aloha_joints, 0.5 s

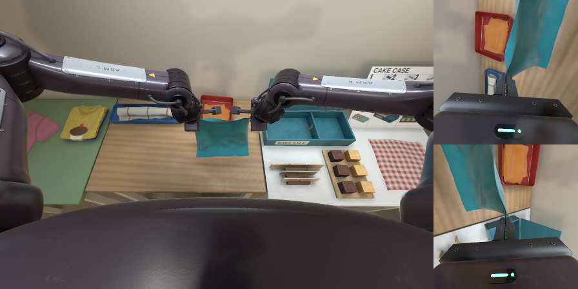R joints 86 42 -105 109 -60 -35 60, 528 -146 207, 49 0 -87, 87 0 49, 2. L joints 96 27 -116 106 -58 -30 75, 527 84 206, 49 -1 -87, -87 -1 -49, 2. Torso joints 864. Base. Head 0 62. Camera 121 -1 756, 47 0 -88, 0 -100 0
[1.668, 0.473, -2.033, 1.842, -1.008, -0.521, 1.312, 0.02, 1.501, 0.741, -1.832, 1.904, -1.045, -0.610, 1.055, 0.02, 0.864, 0.000, 0.000, 0.000, 0.000, 1.082]

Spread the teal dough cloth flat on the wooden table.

[1.509, 0.326, -2.091, 1.417, -0.826, -0.371, 1.080, 0.00, 1.365, 0.568, -1.864, 1.474, -0.855, -0.468, 0.814, 0.00, 0.864, 0.000, 0.000, 0.000, -0.001, 1.081]
